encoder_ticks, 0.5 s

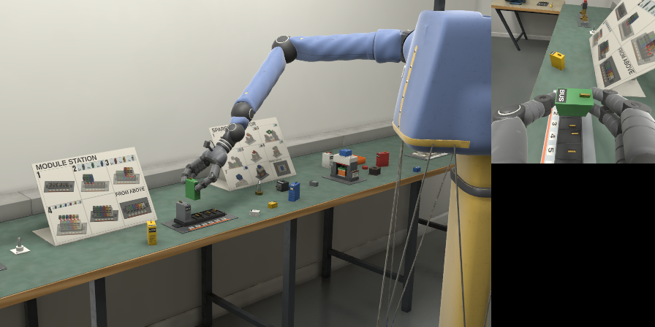R joints 89 25 -121 92 -12 -20 -167, 934 75 154, 55 51 -66, 69 -73 2, 51, tips 0 -36 176, 15 37 178, -15 37 178. Torso joints 890. Base. Camera 618 2420 853, 5 -97 -25, -100 -5 1
3056,2331,668,3099,1917,1818,150,51,0,-36,176,15,37,178,-15,37,178,890,0,0,2048

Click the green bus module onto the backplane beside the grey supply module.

3008,2318,655,3057,1966,1822,116,36,0,8,156,15,0,165,-15,0,165,890,0,0,2048
